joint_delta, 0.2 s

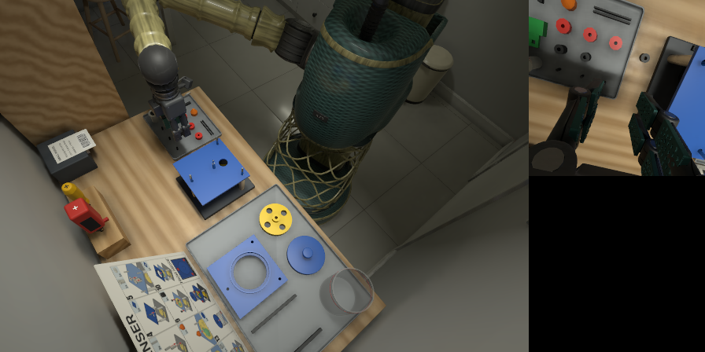R joints 117 63 83 119 110 99 -107, 599 -286 145, 0 1 -100, 27 96 1, 44. Torso joints 473. Camera 916 192 879, -42 -22 -88, -60 80 9

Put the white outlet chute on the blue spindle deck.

R500557484513475510459500
